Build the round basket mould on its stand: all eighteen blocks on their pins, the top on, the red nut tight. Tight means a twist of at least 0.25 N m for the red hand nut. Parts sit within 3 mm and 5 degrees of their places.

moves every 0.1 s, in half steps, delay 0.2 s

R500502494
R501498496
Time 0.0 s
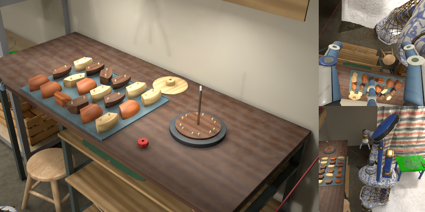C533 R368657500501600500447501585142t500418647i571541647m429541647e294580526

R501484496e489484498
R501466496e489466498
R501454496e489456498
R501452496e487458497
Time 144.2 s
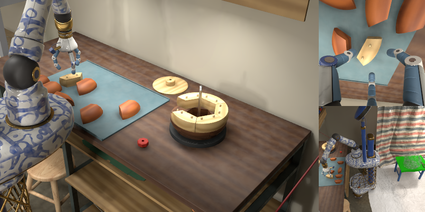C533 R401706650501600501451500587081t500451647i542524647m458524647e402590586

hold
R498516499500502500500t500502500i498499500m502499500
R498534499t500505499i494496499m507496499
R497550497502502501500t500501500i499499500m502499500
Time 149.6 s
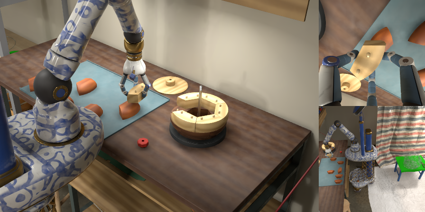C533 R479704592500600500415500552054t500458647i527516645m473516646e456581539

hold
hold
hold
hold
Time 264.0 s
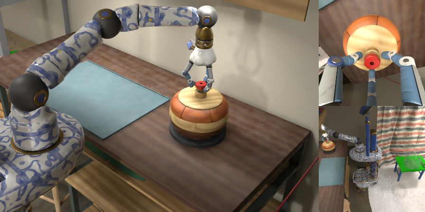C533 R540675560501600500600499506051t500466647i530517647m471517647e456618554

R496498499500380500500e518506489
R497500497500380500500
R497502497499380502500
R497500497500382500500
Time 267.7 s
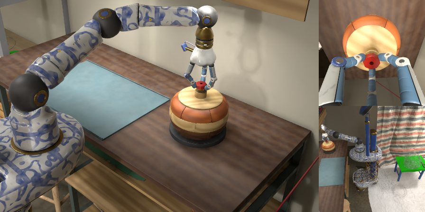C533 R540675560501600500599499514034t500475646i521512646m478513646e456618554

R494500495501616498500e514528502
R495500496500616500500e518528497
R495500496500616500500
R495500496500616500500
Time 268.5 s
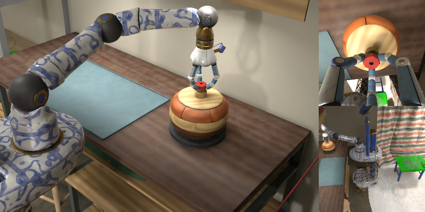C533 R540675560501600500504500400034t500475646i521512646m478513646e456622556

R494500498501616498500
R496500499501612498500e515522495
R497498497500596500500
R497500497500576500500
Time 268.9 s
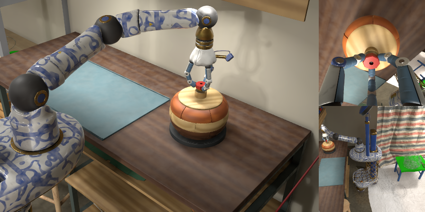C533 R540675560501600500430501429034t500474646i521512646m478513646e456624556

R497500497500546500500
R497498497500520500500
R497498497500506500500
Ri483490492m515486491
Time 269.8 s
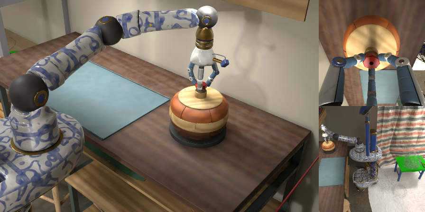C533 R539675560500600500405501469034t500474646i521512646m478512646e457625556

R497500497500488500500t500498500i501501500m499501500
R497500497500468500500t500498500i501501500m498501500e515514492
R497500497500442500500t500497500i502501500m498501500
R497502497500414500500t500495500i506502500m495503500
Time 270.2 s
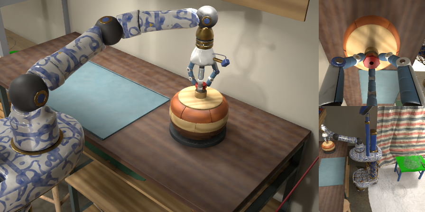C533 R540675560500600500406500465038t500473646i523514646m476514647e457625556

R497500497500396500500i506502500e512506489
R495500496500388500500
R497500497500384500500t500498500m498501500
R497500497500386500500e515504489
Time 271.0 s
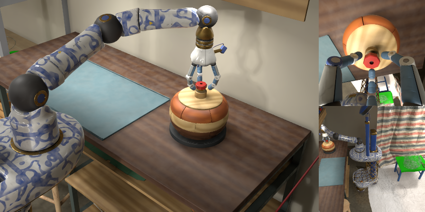C533 R540675560501600500506500400052t500466646i529517646m471517647e456622556

R496502499500384500500
R497500497500384500500e515504489
R497500497500384500500
R497500497499386502500
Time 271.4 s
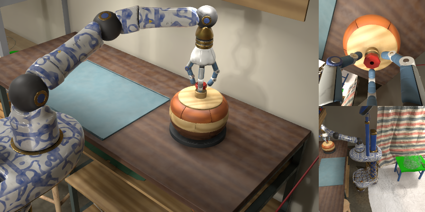C533 R540675560501600500583499445052t500466646i529517646m471517647e456620555

R497500497500386500500e518504489
R497500497500386500500
R496502499500384500500
R497500497500386500500e519506487
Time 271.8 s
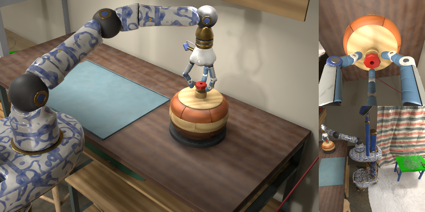C533 R540675560501600500597499524052t500466646i529517646m471517647e456617554

R495498496500386500500
R495500496499384502500
R497500497500384500500e519508487
R497500497500386500500
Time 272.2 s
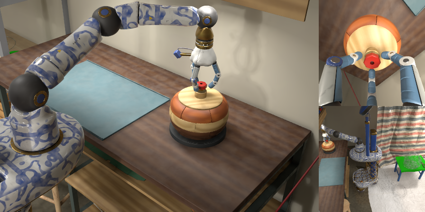C533 R540675560501600500549499587052t500466646i529517646m471517647e456615552

R497500497500386500500
R497500497500386500500e519506487
R497500497500388500500
R496502499500402500500
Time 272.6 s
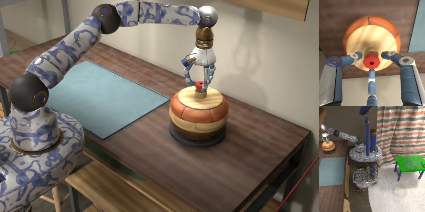C533 R540675560500600500469500595052t500466646i529517646m471517647e456612550

R495500496500424500500e518514492
R495498496500454500500
R496500499500480500500
hold
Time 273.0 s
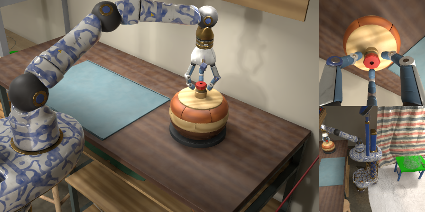C533 R540675560500600500415500553052t500466646i529517646m471517647e457610548

hold
R497502497501494498500t500502500i498499500m502499500
R496502499501486498500t500507500i493496500m504497500
Rt500510500i492495500
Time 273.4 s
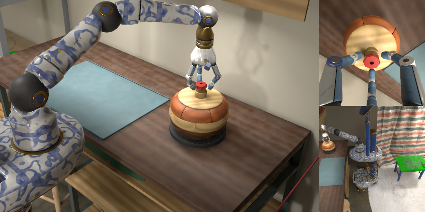C533 R540675560500600500411500545052t500466646i529517646m471517647e457610548

R497500497500498500500t500504500i496498500m504498500
R497500497500506500500i496498500m504498500
R497500497500516500500t500498500i500500499m504498500
R496500499500538500500t500503500i496497499m503498499
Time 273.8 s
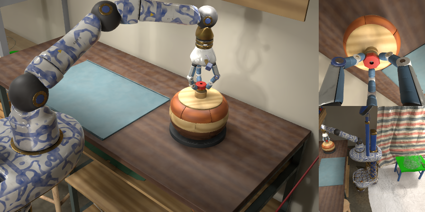C533 R540675560500600500408500540040t500473646i524514647m474514647e456609548

R497502497500560500500t500507498i491495496m507496497
R497502497500586500500t500509497i490494496m508495496e511532509
R495502496500604500500t500509497i489494496m509494496
R495500496500614500500t500510497i487493495m511492495
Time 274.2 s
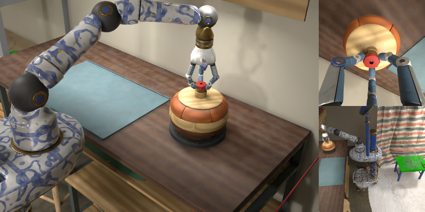C533 R540675561500600500421500561036t500473646i523513646m478513646e457610548

R495500496500614500500t500512496i486492494m513492494e513532506
R495500496500616500500t500513495i485491493m515491493
R495500496500616500500t500514494i483489491m517489491e516534506
R495500496500614500500
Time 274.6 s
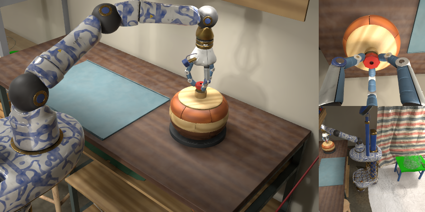C533 R540675561501600501486499599034t500474646i521513646m478513646e456613551

R494500498500616500500
R494500498500616500500e513530503
R494500498501616498500
R494500498500614500500
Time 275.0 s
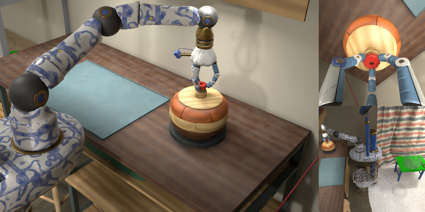C533 R540675560501600500564499577034t500475646i520513646m478513646e456615552

R494500498500616500500e516530500
R494500498500616500500
R494500498500614500500
R494500498500616500500e518526497
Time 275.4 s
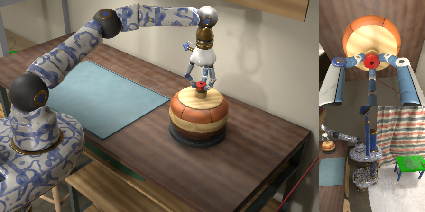C533 R540675560501600500600499504034t500475646i520513646m479514646e456618554

R494500498500616500500
R496500499500616500500
R496500499501616498500i484488492m516489492e515526498
R496500499501616498500
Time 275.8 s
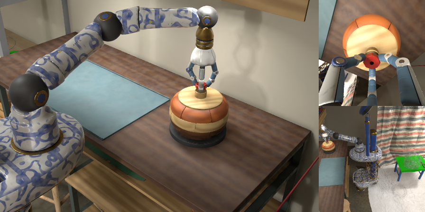C533 R540675560501600500571499430034t500475646i521513646m479514646e456621555

R494500500500614500500
R496500499500614500500e518522495
R496500499500616500500
R496500499500616500500
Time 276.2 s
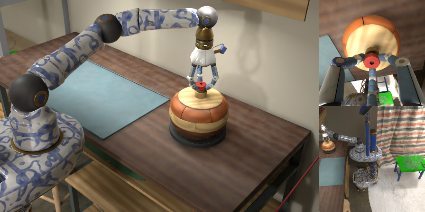C533 R540675560501600500496500400034t500475646i521513646m479514646e456623556

R496500499500612500500e517520493
R496500499500596500500
R496500499500576500500
R496498499500546500500i483489491m514488492
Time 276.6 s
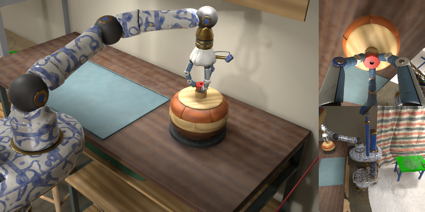C533 R539675560500600500424500435034t500475646i521513646m479514646e457625556

R497498497500520500500
R497500497501506498500
hold
R496498499500500500500
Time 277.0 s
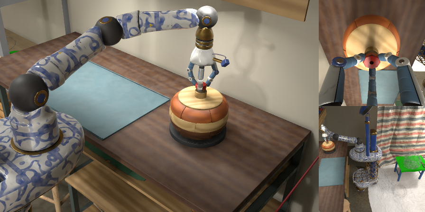C533 R539675560500600500406500467034t500474646i521512646m479513646e457625557

hold
hold
Rt500511496i487491494m511491495
R497500497500498500500t500504499i495497499m504497499
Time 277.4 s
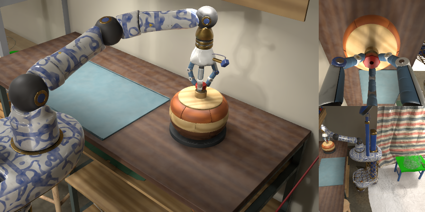C533 R539675560500600500405500468034t500474646i521513646m479513646e457625557

R497500497500494500500t500499500i501500500m499500500
R497500497500488500500t500499500i501501500m499501500
R497500497500466500500t500498499i501501499m499501499
R497500497500442500500t500498500i502500500m498501500e516512490
R497500497500414500500t500495500i506502500m495503500
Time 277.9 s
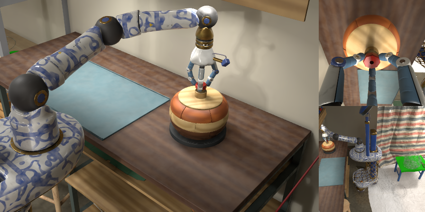C533 R539675561500600500408500461038t500472646i523514647m478514646e457625556

R497502497500394500500i506502500m494502501
R495500496500386500500i505502500e514504491
R495500496500384500500t500498500i502501500
R497502497502382501500m498501500e512508489
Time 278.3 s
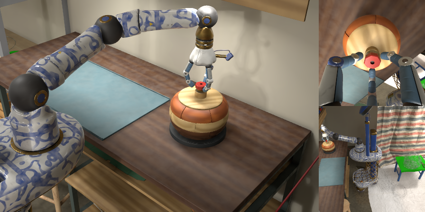C533 R539675561500600500449500414048t500468646i528517646m473516646e457624556

R497500497502382501500
R495500496500382500500
R497500497500384500500e512504489
R497500497500384500500
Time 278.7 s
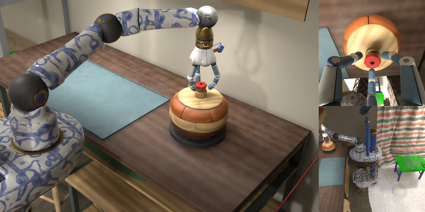C533 R539675560500600500530500405052t500466646i529517646m471517647e456623556

R497502497500382500500e516506490
R497500497502382501500
R497500497500384500500
R497500497500384500500e515504489
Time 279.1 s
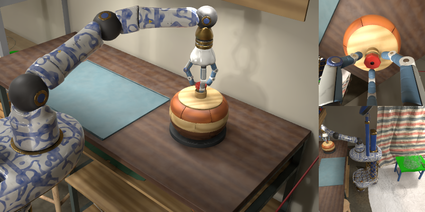C533 R539675561501600500591499459052t500466646i529517646m470517646e456620555

R494500498500384500500
R497500497500384500500e516508490
R497500497502382501500
R497500497500382500500
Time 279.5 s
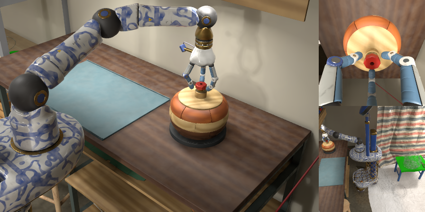C533 R539675561501600500595499530052t500466646i529517646m470517646e456618554

R497500497500384500500e515504486
R496500499500384500500
R496502499500384500500e518508489
R497500497500382500500
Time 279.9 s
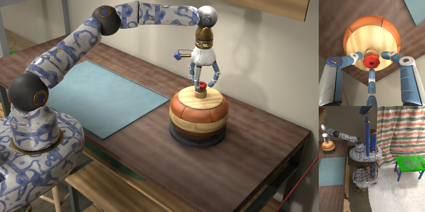C533 R539675560501600500532500595052t500466646i529517646m470517646e456615552

R495498496500384500500
R495500496500384500500e518508489
R497500497500386500500
R496502499500402500500
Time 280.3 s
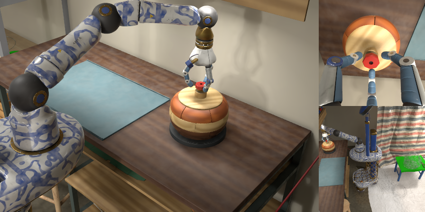C533 R539675561500600500451500587052t500466646i529517646m470517646e456612550

R497500497500424500500
R497500495500454500500
R497500497501480498500
R497500497501494498500
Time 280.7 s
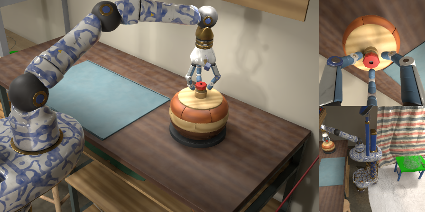C533 R539675561500600500408500540052t500466646i529517646m470517646e457610548

hold
hold
hold
R495502496500498500500t500505500i495497500m505497500
Rt500510500i491495500m509495500
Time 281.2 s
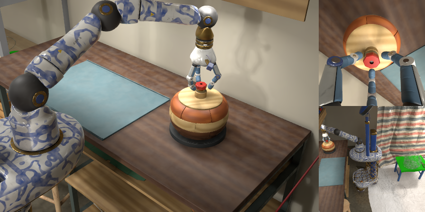C533 R540675561500600500406500535052t500466646i529517646m470517646e456609548

Rt500503500i495497499m505497499
Ri499499500m501499500
R496500499501506498500t500499500i497498500m503498500e515526508
R497500497501516498500t500507499i493496498m507496498
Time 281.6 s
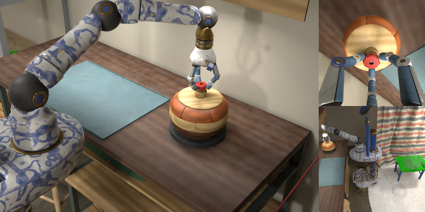C533 R539675560500600500406500534039t500472646i524514647m476514647e456609548

R497502497500538500500t500513496i486492494m514492494
R498502496500560500500t500516494i481490491m518489491
R497500497500586500500i482490491
R497500497500604500500e513532506
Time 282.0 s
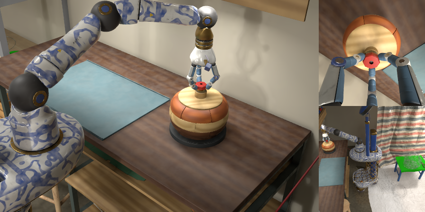C533 R539675561501600501411500546035t500473646i522512646m479513646e456610549

R495500496500614500500
R495500496500616500500
R495500496500616500500e515534508
R495500496500614500500
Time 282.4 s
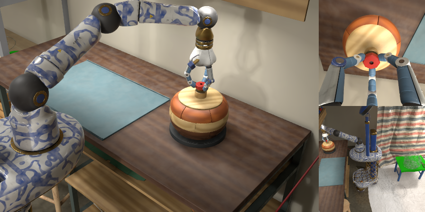C533 R540675561501600501461500592034t500474646i521512646m479513646e456612551

R495500496500616500500
R495500496500616500500e516534503
R494500498500616500500
R493500496500616500500
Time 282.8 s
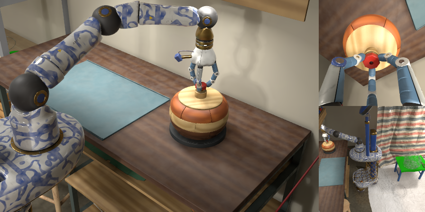C533 R540675561501600500532499595034t500474646i521513646m479513646e456615552

R493500496501616498500e516528503
R494500498501616498500e513530503
R494500498500616500500
R494500498502616501500
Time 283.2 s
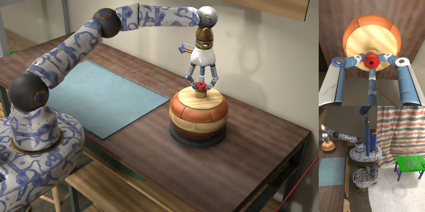C533 R540675560501600500595499530034t500475646i521513646m479513646e456618554

R494500498500616500500e515526498
R494500498501616498500
R494500498501614498500
R493500499501616498500e517526499
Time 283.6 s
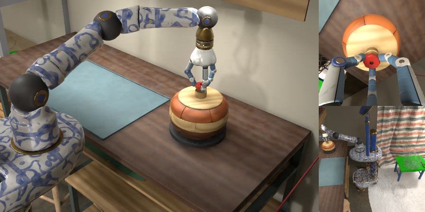C533 R540676560501600500586499450034t500475646i521513646m479513646e456620555

R493500499500616500500
R494500500500616500500
R496500499501616498500m516487491e518520495
R496500499501616498500
